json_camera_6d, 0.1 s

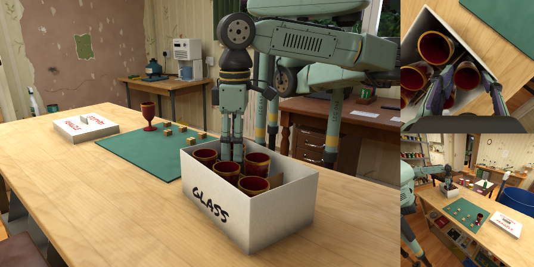R 76 32 644, 3 94 34, 24 -34 91, 58. Base. Camera 1208, -3 -94 -34
{"arm": {"position": [0.076, 0.032, 0.644], "rotation": [-0.969, -0.055, 0.239, 0.243, -0.338, 0.909], "gripper": 0.058}, "base": [0.000, 0.000, 0.000]}

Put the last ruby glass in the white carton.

{"arm": {"position": [0.077, 0.022, 0.642], "rotation": [-0.969, -0.056, 0.239, 0.244, -0.337, 0.909], "gripper": 0.065}, "base": [0.000, 0.000, 0.000]}
